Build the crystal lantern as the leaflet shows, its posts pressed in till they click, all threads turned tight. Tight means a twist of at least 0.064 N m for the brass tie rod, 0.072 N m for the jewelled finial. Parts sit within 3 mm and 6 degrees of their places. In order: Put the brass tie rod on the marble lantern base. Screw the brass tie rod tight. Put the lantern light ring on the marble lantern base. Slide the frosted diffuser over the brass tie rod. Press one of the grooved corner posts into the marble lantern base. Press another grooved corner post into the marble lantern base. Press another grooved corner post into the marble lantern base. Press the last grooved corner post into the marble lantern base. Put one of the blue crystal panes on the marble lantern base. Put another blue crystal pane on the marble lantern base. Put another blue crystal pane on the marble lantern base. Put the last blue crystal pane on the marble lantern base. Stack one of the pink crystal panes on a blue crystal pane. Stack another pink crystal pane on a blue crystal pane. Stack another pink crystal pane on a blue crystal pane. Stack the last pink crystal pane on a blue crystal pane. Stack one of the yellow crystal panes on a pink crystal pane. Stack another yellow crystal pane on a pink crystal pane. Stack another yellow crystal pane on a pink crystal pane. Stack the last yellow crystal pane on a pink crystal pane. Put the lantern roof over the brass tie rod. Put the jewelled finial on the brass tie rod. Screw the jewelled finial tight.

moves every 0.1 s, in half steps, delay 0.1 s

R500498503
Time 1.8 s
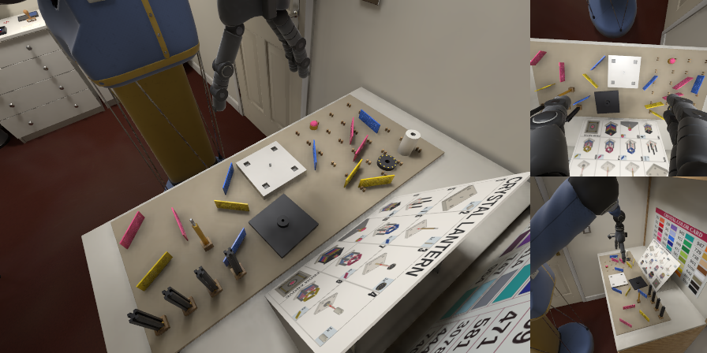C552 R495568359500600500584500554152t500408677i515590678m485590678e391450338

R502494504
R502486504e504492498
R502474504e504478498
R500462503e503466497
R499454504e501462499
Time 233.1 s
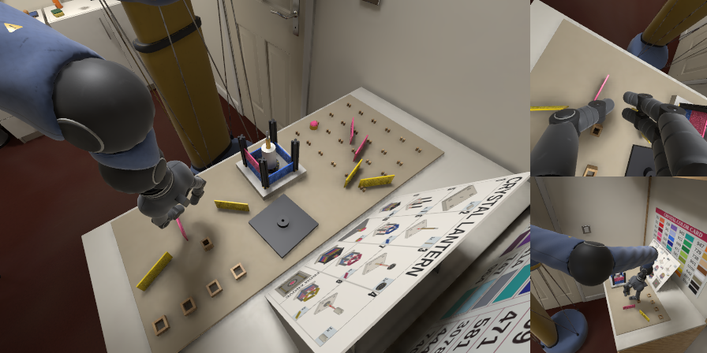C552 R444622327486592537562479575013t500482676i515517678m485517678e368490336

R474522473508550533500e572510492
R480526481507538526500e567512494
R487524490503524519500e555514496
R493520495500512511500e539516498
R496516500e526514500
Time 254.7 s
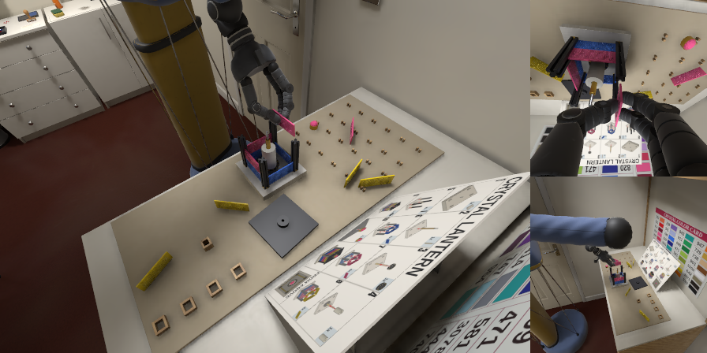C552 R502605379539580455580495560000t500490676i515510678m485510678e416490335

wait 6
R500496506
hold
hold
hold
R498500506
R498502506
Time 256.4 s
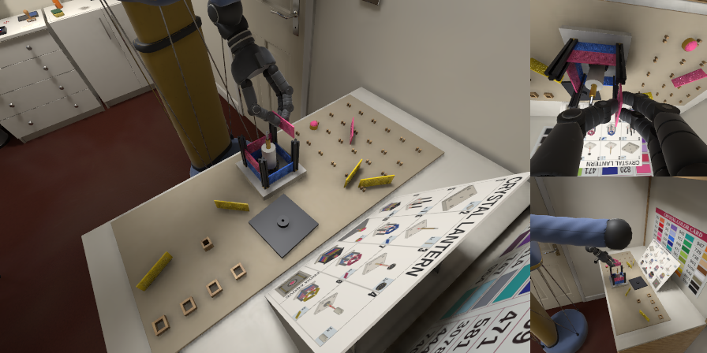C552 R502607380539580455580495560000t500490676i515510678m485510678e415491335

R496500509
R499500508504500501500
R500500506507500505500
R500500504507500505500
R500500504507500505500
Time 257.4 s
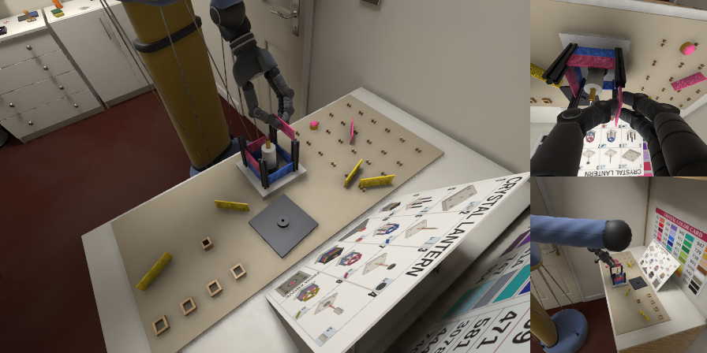C552 R502609380537583459580494560000t500490676i515510678m485510678e412491335

R498506506i500482491
R498518506
R498536506
R500548506
R499552504
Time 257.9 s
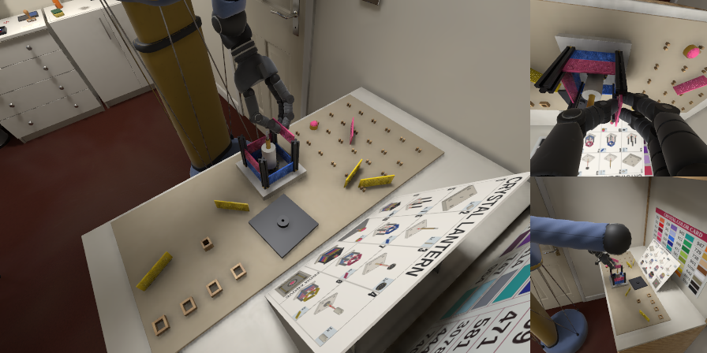C552 R502614379537584459580494559000t500490676i515510677m485510678e411494335

R499548504e484530502
R499536504e484522502
R500522506
R500516506
R500512504
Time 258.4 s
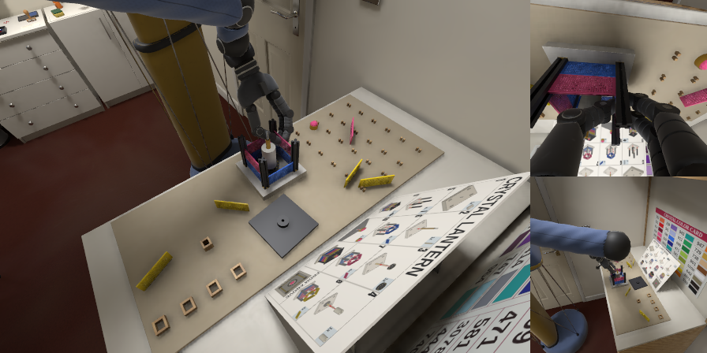C552 R502625379537583459580494559000t500490676i515510677m485510678e411501335

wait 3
R500496506
R500494506t500517492i500486494m500486494
Rt500506497i500495498m500495498
Rt500499500i500501500m500501500
Rt500498500i500502500m500502500
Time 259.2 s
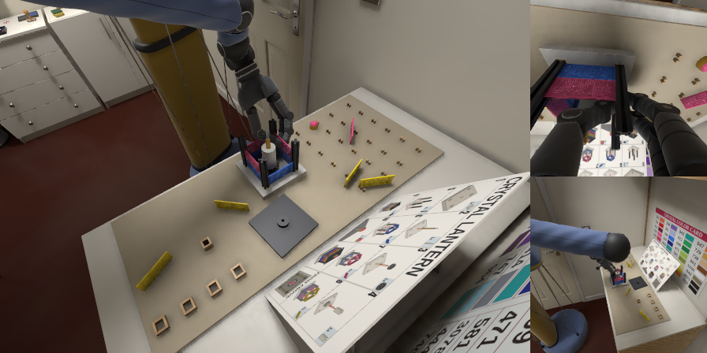C552 R502626379537584459580494560000t500489677i515511678m485510678e410503335

Rt500497500i500503500m500503500
R500496504
hold
Ri500500499
Rt500499500i500500499m500501500
Ri500501500
Rt500499500i500501501
Rt500499500
hold
R500494504
R500484504
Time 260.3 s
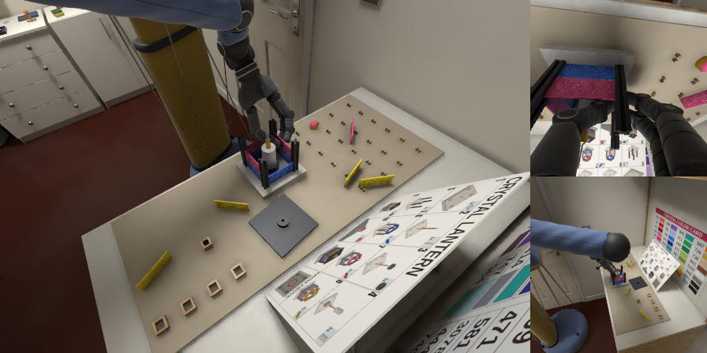C552 R502626380537584459580494560007t500484677i515514678m485514678e411503336

R502468505
R500450504
R500434504e499456497
R499428504
R503428503t500497500i500503500m500503500
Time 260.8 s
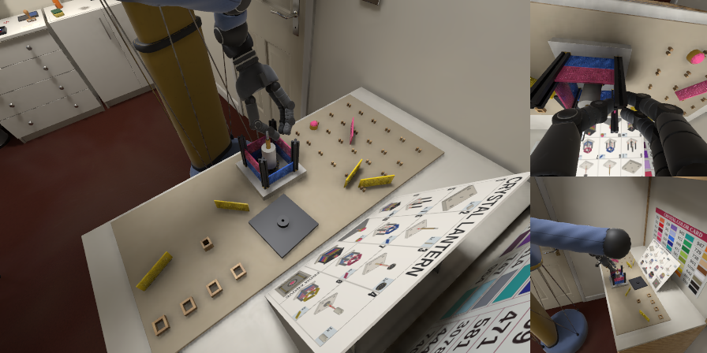C552 R502617380537583459580493560008t500484677i515514678m485514678e411497335

R507438505502502501500
R515452506508504501500t500498500
R530476510520510499500
R552498516531518497500
R575520523546526499500e496516499
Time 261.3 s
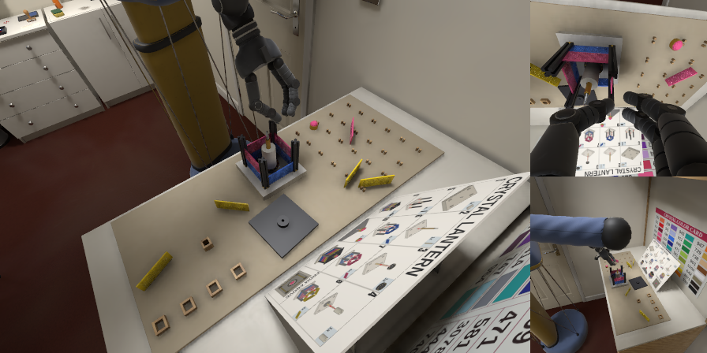C552 R506603381536586464582489556013t500482677i515517678m485517678e410488335

R595532527558532500500e504524501
R607538530566536503500e516538504
R611540529569538506500e526550506
R608544530568540508500e539560511
R609542529566540512500e552562516
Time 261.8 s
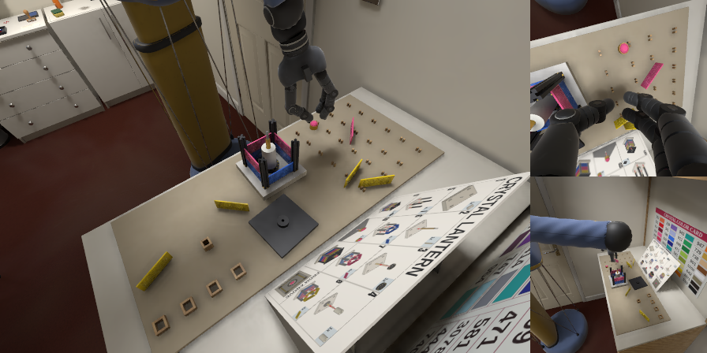C552 R530613388529596501594472519013t500482677i515517678m485517678e417495336

R603542528562536516500e562568523
R595542525558532517500e571572528
R575544522545526516500
R553542517532520513500
R532534513519512507500
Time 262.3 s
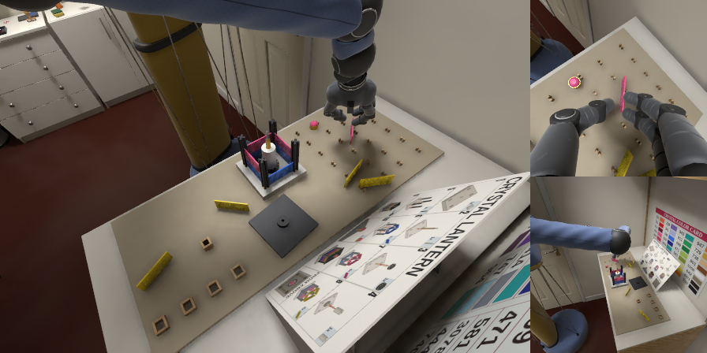C552 R555624395521588542596488476013t500482677i515517678m485517678e435511342

R515524506510506502500
R505514504
R501508503
hold
hold
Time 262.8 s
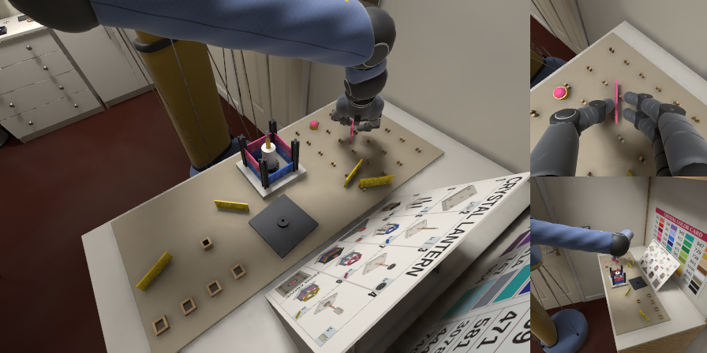C552 R560630396521585549595494470013t500482677i515517678m485517678e439517345

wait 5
R499498502
hold
hold
hold
R499508502
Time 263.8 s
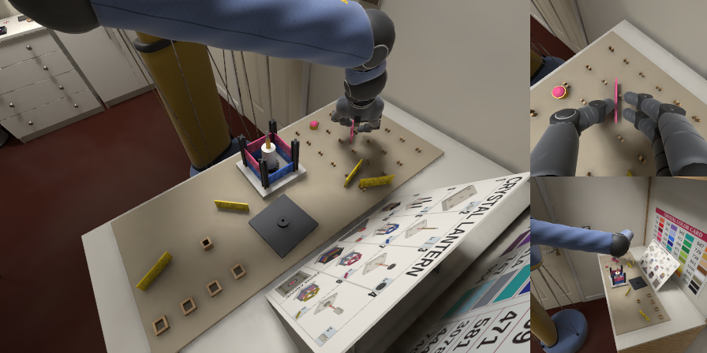C552 R560631396521585549595493470013t500482677i515517678m485517678e439517345

R497520501
R497532501
R499536502e512518509
R499532502500500500500e510514508
R499522502
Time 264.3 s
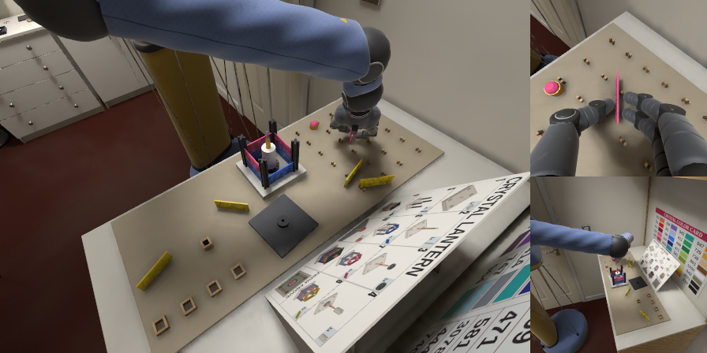C552 R560638396521585549595494470013t500482677i515517678m485517678e440521346

R499510502
hold
hold
Rt500506500i500495500m500495500
hold
Rt500506500i500495500m500495500
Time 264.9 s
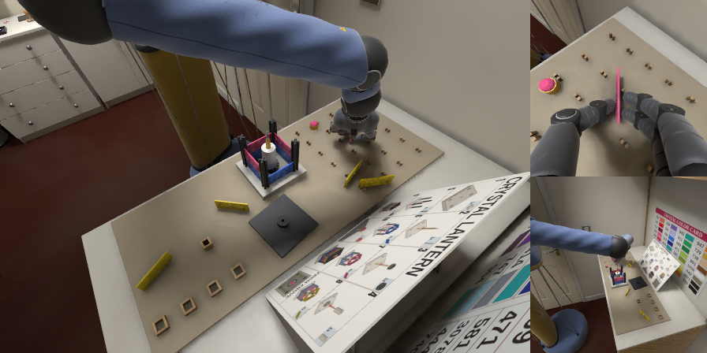C552 R560640396521584549595494470008t500484677i515515678m485515678e441522347

Rt500506500i500495500m500494500
Ri500495500m500495500
Rt500502499i500499499m500499499
Rt500510495i500493496m500493496
Rt500518490i500487493m500486493
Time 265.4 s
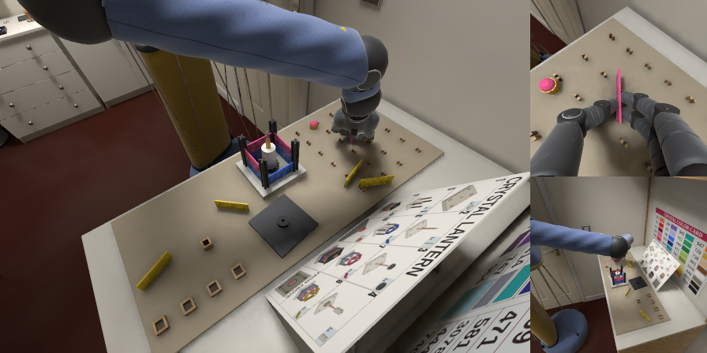C552 R560640396521585549595494470001t500488677i515512678m485511679e441522347

Rt500523487i500482492m500482491
hold
Rt500520490i500485494m500484493
Rt500515493i500488495m500488495
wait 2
R499488502
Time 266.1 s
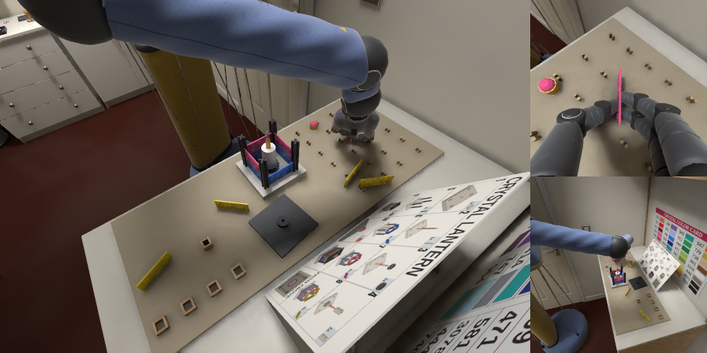C552 R560640396521585549595494470000t500490676i515511677m485510677e441522347

R499476502
R499460502
R495452502
R486444497500504500500
R475442488499508502500e464472481
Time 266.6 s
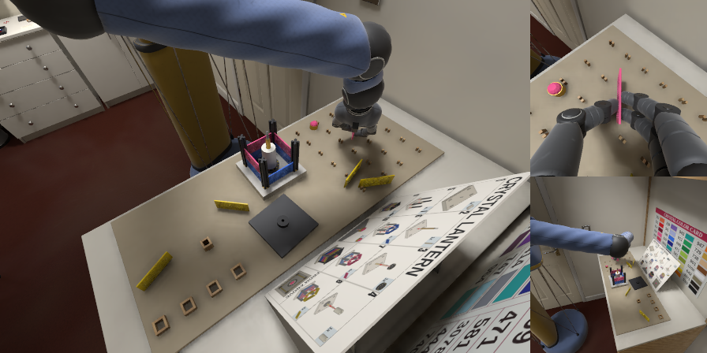C552 R559634396521585549595493470000t500490676i515511677m485510677e439519345

R461442478499512502500e447470477
R449448471499516502500e431474474
R433448458500522500500e402480471
R419448450500526500500e382480472
R409450447500528500500t500516492i500487495m500487495e371480477
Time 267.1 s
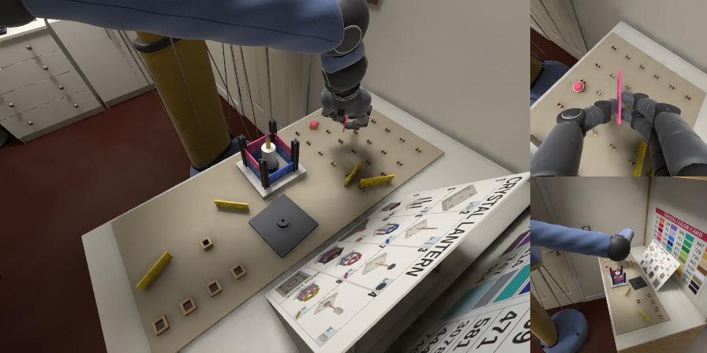C552 R548620388527585545590494458000t500490676i515511677m485510677e421512339

R411452447501530498500e369484484
R410454445503530499500t500519491i500485494m500485494e368480490
R412454445503530499500t500516492i500487495m500487495e370478497
R412454445503530499500i500488495m500488495e369476504
R411456447503528497500t500515492e371478511
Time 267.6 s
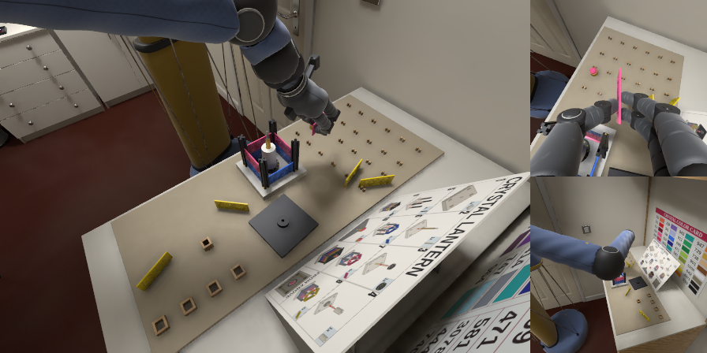C552 R524607373539585536575493434000t500490676i515510678m485510678e386505335

R412460445504528495500t500517491i500487494m500487494e375478517
R414466446506526496500
R427482456506522496500t500517492
R442498466503518497500t500515493i500488495m500488495
R463518479503514499500
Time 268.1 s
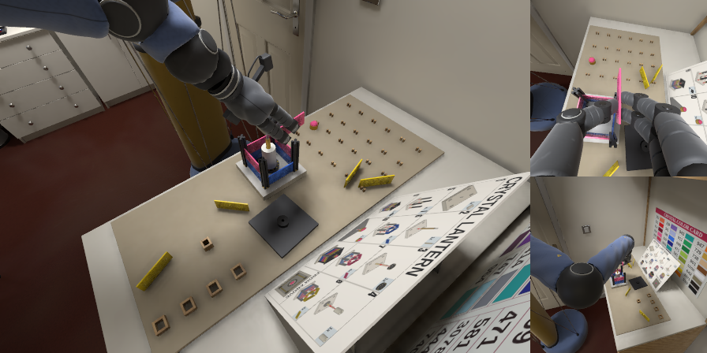C552 R502599359550582528557493418000t500490676i515510677m485510678e354500340

R480528490503508499500
R493530497
R496520500
R499510504
R499504504
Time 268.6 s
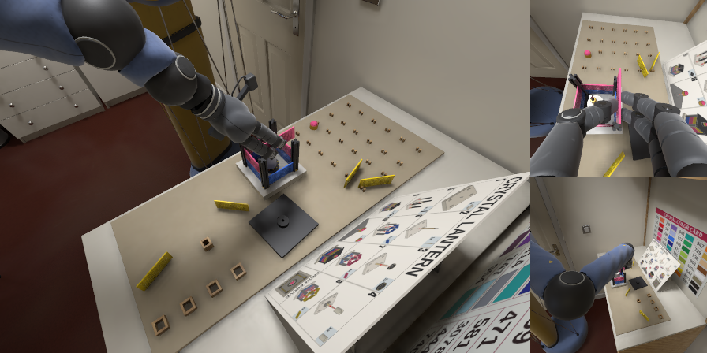C552 R497605355553581526551494414000t500490676i515510677m485510678e348501342

R499500504
hold
hold
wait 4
R501500503
hold
